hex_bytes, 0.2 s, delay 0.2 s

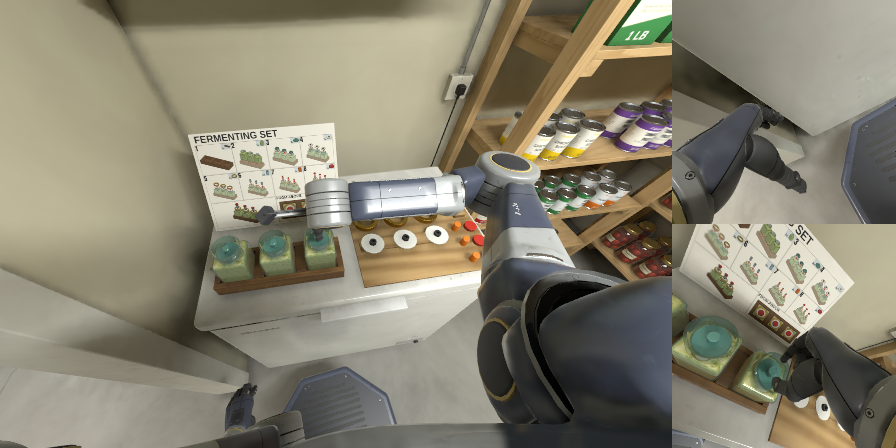R -44 464 349, 0 100 0, -16 0 99, 15, tips 15 26 124, 15 68 126, 7 44 69, -10 41 62, -22 39 57. L -264 962 0, 0 100 0, 24 0 -97, 96, tips 15 12 123, 21 -106 124, 4 -106 125, -13 -107 122, -28 -104 102. Base. Head -14 52. Camera 1483, 0 79 62, 100 0 0

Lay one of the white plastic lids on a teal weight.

800800800800800800A5E7FF74481581A8D28137ED85192B800800800800800800800800800800800800000800800800800800800800800800800800800800800800800800800800800
